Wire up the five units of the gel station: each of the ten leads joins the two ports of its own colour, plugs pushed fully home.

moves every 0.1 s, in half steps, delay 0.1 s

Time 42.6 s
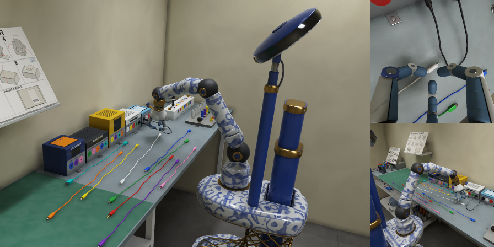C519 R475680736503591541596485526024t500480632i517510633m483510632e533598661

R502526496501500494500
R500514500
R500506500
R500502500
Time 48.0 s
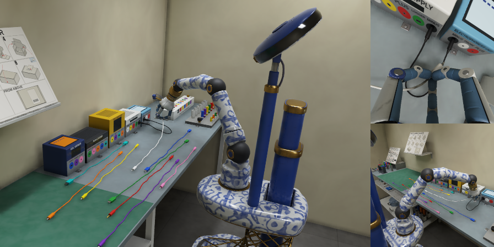C519 R473673764456589515539504592003t500490633i507504630m491506633e546603691

R493510560511460525500
R489518557513462526500
R484526546512472522500
R478530532508484515500
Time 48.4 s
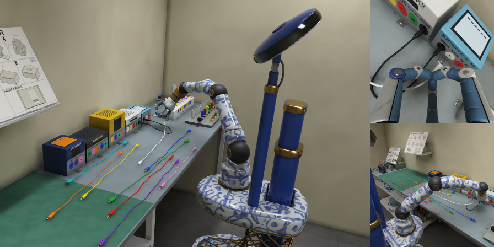C519 R470676778436577503504499600003t500490633i507504630m491506633e551615708

R478526517t500502499m503498498
R483518508
R490508501
R496504502i500500501
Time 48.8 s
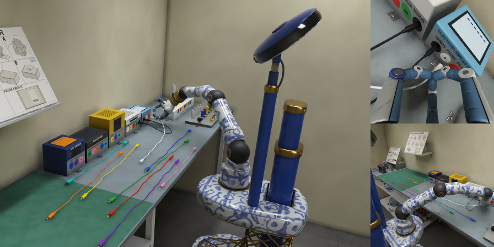C519 R466681783431572500496496600003t500490633i507504630m491506633e550623714

hold
hold
hold
hold
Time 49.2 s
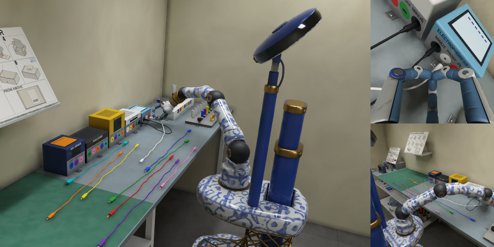C519 R465682783431572501497496600003t500490633i507504630m491506633e550623714

hold
R496500500500496500500
R494500501498494498500
R494502501498494496500
R496502502500494496500
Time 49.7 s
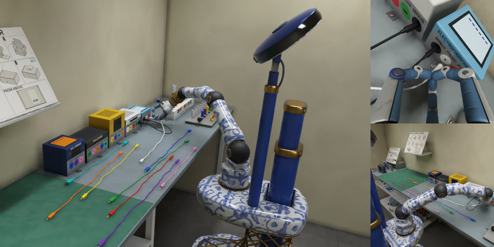C519 R464682783431573499494496600003t500490633i507504630m491506633e549625715

R494502501500496498500
R492500501
R492498503
R492498503
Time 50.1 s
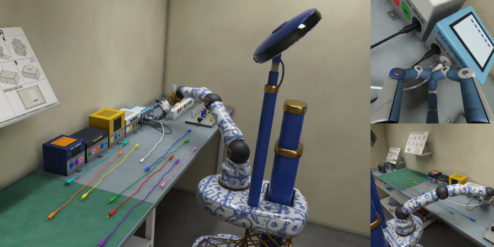C519 R463682784433574497491497600003t500490633i507504630m491506633e546629716

hold
hold
hold
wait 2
R496500502
